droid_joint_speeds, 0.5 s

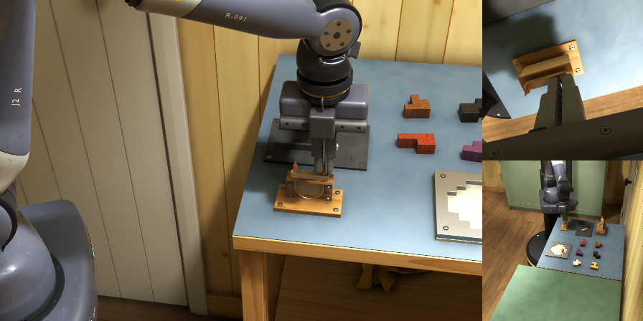R joints -4 30 84 0 64 115, 518 30 82, 3 0 -100, 93 -36 3, 3. Torso joints 445. Camera 288 -669 716, 12 75 -65, 98 -19 -4

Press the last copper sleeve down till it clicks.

[0.01, -0.03, -0.08, 0.00, 0.11, -0.01, 0.94, 0.000]
